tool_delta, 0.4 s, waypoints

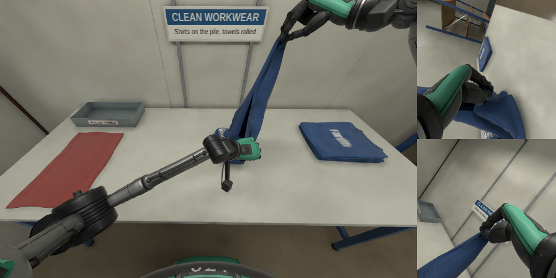R 214 85 497, -49 71 51, -50 -70 51, 0, tips 12 36 125, 23 44 124, 7 51 127, -10 43 56, -22 42 51. L 150 454 359, 14 83 55, -99 17 -1, 0, tips 14 -40 125, 24 -49 125, 7 -49 126, -10 -43 56, -22 -42 51. Base. Head 0 43. Camera 1409, 0 71 71, 100 0 0

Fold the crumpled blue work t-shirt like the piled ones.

R488530494496497502500t510547473i493482489m495475483r500500500l501500500 L483511443507512494500t507457474i492522488m496523484r500500500l500500500 B500500500 E500500
